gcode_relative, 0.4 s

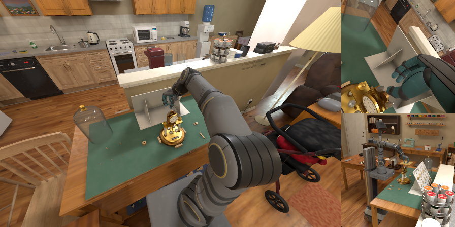R 458 -36 281, 1 2 -100, 92 39 1, 18, tips 13 24 104, 20 54 105, 5 54 105. Base. Camera 16 128 660, 68 -27 -68, -37 -93 0

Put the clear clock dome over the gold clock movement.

G91 G1 X0.4 Y0.0 Z6.0 A0.0 B0.0 C0.0 S18.3
